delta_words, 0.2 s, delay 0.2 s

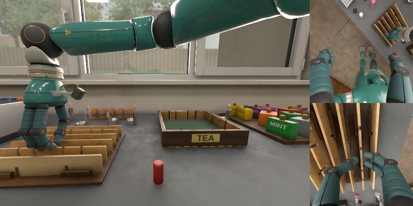R -249 137 260, 0 100 -9, 4 -9 -100, 13, tips 0 -16 146, 12 14 146, -12 14 146. L -378 -212 71, 0 100 0, 69 0 72, 126, tips 0 75 145, 12 -74 147, -12 -74 147. Base. Head -46 9. Camera 203, 0 16 99, 100 0 0

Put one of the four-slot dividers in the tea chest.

R down 10 tipaway 0 close 13t500508500i500493500m500493500 L right 0 B500500500
